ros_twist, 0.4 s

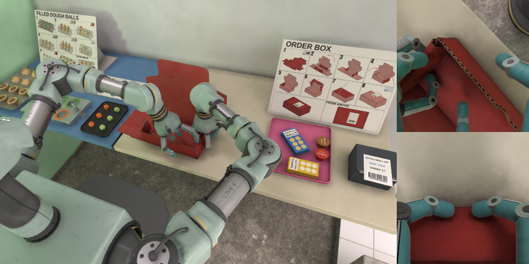R 551 -109 816, 1 1 -100, -83 55 0, 26, tips 0 -21 132, 18 11 133, -18 10 133. L 474 -42 866, 8 -36 -93, -94 28 -19, 96, tips 0 55 146, 50 -29 145, -48 -27 147. Base. Camera -16 -370 1593, 58 30 -76, 37 -92 -8

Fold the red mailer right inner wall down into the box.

right_twist: {linear: {x: 0.001, y: 0.000, z: -0.001}, angular: {x: 0.00, y: 0.00, z: 0.00}}
right_gripper: {position: 0.026}
right_thumb: {thumb_x: 0.000, thumb_y: 0.000, thumb_z: 0.000}
right_index: {index_x: 0.000, index_y: 0.000, index_z: 0.000}
right_middle: {middle_x: 0.000, middle_y: 0.000, middle_z: 0.000}
left_twist: {linear: {x: -0.001, y: 0.003, z: -0.005}, angular: {x: 0.02, y: 0.00, z: -0.01}}
left_gripper: {position: 0.082}
left_thumb: {thumb_x: 0.000, thumb_y: 0.000, thumb_z: 0.000}
left_index: {index_x: 0.003, index_y: 0.000, index_z: 0.002}
left_middle: {middle_x: 0.000, middle_y: 0.000, middle_z: 0.000}
cmd_vel: {linear: {x: 0.000, y: 0.000}, angular: {z: 0.000}}
